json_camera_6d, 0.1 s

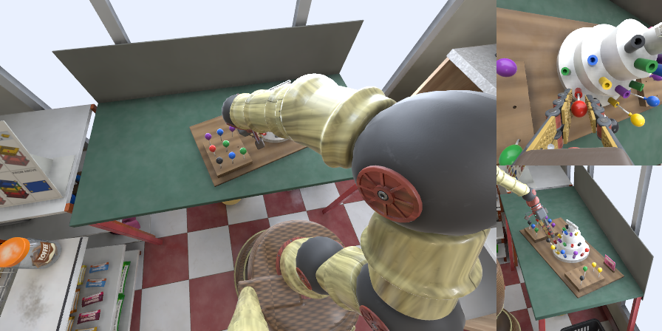R 53 -136 777, 29 1 96, 86 -45 -25, 24. Camera 721, 0 -47 -88
{"arm": {"position": [0.053, -0.136, 0.777], "rotation": [-0.428, -0.893, 0.140, 0.856, -0.450, -0.253], "gripper": 0.024}}

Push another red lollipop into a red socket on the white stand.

{"arm": {"position": [0.052, -0.135, 0.776], "rotation": [-0.426, -0.893, 0.141, 0.856, -0.449, -0.257], "gripper": 0.033}}
